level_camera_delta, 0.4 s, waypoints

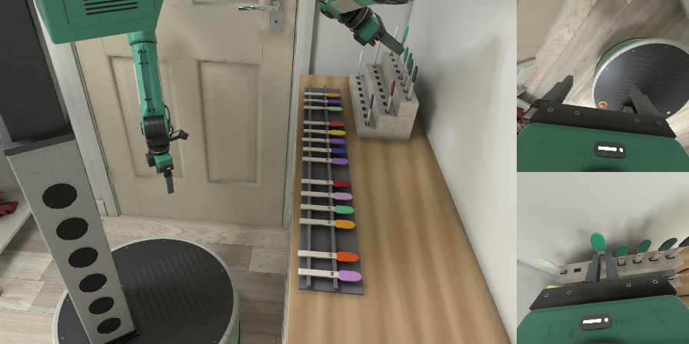R 366 404 1034, 83 55 -8, -10 0 -100, 11. L -308 886 1077, 0 100 0, 47 0 -88, 110. Camera 1412, 1 62 78, 100 -1 0

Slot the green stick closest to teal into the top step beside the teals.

R508510499499500489496 L500500500500500500500
